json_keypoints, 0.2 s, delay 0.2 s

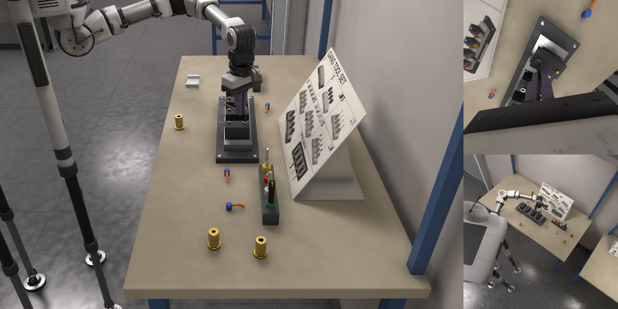R 630 -385 991, 0 0 -100, -96 -29 0, 5. Base. Camera 122 -1378 1610, 35 74 -57, 90 -44 0
{"arm": {"points": [629.9, -385.4, 1110.6, 641.6, -381.5, 990.6, 617.8, -388.7, 990.6]}, "base": [0.0, 0.0, 0.000]}

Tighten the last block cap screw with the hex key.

{"arm": {"points": [637.3, -368.0, 1140.0, 646.3, -361.8, 1020.1, 627.8, -369.4, 1020.0]}, "base": [0.0, -0.2, 0.000]}
